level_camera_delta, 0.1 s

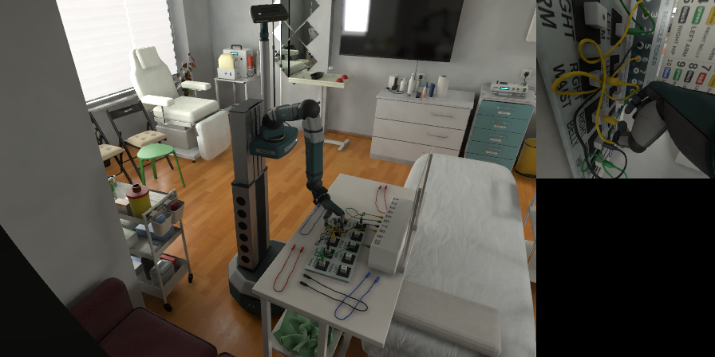R 276 987 1256, -18 61 -77, 97 -1 -24, 9, tips 18 30 107, 18 64 108, 6 44 72. Base. Camera 1915, -1 49 87, 100 3 0

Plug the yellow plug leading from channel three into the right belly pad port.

R512454515502499497499t500500500i500500500m500500502 B500500500
